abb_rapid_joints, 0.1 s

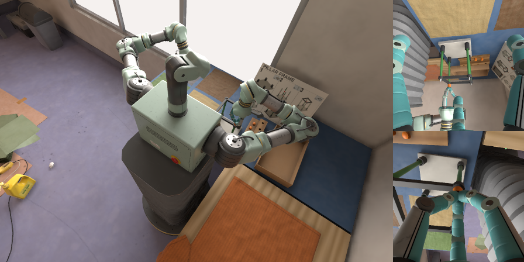R joints 78 37 -69 139 -137 134 74, 327 -142 1033, 2 1 -100, -92 39 -1, 0, tips 0 -7 147, 7 3 147, -7 3 146. L joints 72 58 -63 102 -101 103 31, 452 232 1051, -9 -54 -84, 93 26 -27, 142, tips 0 82 147, 71 -41 147, -71 -41 147. Torso joints 418. Base. Camera -314 -267 1875, 47 26 -85, 58 -81 7
T_ROB_R: MoveAbsJ [78.4,36.8,-69.2,139.3,-136.5,134.1,74.2], vmax, fine, tool0;
T_ROB_R: g_MoveTo 0.0;
T_ROB_R: Set_thumb [0.0,-7.5,147.1];
T_ROB_R: Set_index [6.7,3.2,147.0];
T_ROB_R: Set_middle [-7.0,3.0,146.5];
T_ROB_L: MoveAbsJ [72.1,58.2,-63.0,102.3,-100.9,102.8,31.0], vmax, fine, tool0;
T_ROB_L: g_MoveTo 142.1;
T_ROB_L: Set_thumb [0.0,82.0,146.6];
T_ROB_L: Set_index [71.1,-41.0,146.5];
T_ROB_L: Set_middle [-71.1,-41.1,146.5];
Set_torso [417.7];
Set_base [0.0,0.0,0.0];

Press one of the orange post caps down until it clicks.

T_ROB_R: MoveAbsJ [77.4,37.0,-70.2,139.2,-137.1,133.6,74.2], vmax, fine, tool0;
T_ROB_R: g_MoveTo 0.3;
T_ROB_R: Set_thumb [0.0,0.4,144.2];
T_ROB_R: Set_index [-2.6,-1.9,142.6];
T_ROB_R: Set_middle [1.9,-1.0,142.7];
T_ROB_L: MoveAbsJ [72.3,58.0,-63.0,102.1,-101.0,103.0,31.0], vmax, fine, tool0;
Set_torso [416.8];
